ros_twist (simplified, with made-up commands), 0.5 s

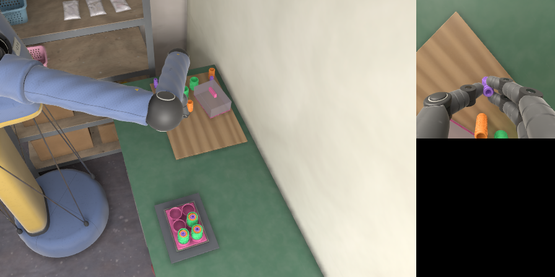R 702 -196 963, 0 0 -100, -67 74 0, 4, tips 0 -14 176, 15 10 178, -15 15 178. Camera 334 -1280 2363, 26 53 -81, 92 -38 5

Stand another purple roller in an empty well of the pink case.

twist: {linear: {x: -0.076, y: -0.228, z: 0.010}, angular: {x: 0.00, y: 0.00, z: 0.00}}
gripper: {position: 0.000}
thumb: {thumb_x: 0.000, thumb_y: 0.002, thumb_z: -0.001}
index: {index_x: 0.000, index_y: 0.000, index_z: 0.000}
middle: {middle_x: 0.000, middle_y: -0.003, middle_z: 0.000}
